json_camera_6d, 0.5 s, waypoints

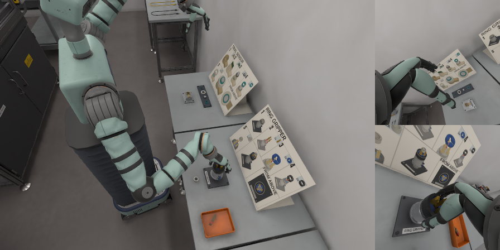R 148 199 933, -2 62 79, 92 32 -23, 68, tips 13 -1 105, 18 80 105, 4 80 105. L 44 -424 872, -2 62 78, -92 29 -26, 81, tips 13 10 103, 18 -89 104, 3 -90 105. Base. Camera 960, 2 -63 -78
{"right": {"position": [0.148, 0.199, 0.933], "rotation": [0.392, -0.718, 0.575, 0.920, 0.320, -0.228], "gripper": 0.068, "thumb": [0.013, -0.001, 0.105], "index": [0.018, 0.080, 0.105], "middle": [0.004, 0.080, 0.105]}, "left": {"position": [0.044, -0.424, 0.872], "rotation": [0.387, 0.726, -0.569, -0.922, 0.290, -0.257], "gripper": 0.081, "thumb": [0.013, 0.010, 0.103], "index": [0.018, -0.089, 0.104], "middle": [0.003, -0.090, 0.105]}, "base": [0.000, 0.000, 0.000]}

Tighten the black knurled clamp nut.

{"right": {"position": [0.145, 0.198, 0.933], "rotation": [-0.627, -0.627, 0.463, 0.779, -0.483, 0.400], "gripper": 0.069, "thumb": [0.013, -0.002, 0.105], "index": [0.018, 0.079, 0.105], "middle": [0.004, 0.080, 0.105]}, "left": {"position": [0.044, -0.424, 0.873], "rotation": [0.387, 0.726, -0.569, -0.922, 0.289, -0.258], "gripper": 0.081, "thumb": [0.013, 0.010, 0.103], "index": [0.018, -0.089, 0.104], "middle": [0.003, -0.090, 0.105]}, "base": [0.000, 0.000, 0.000]}
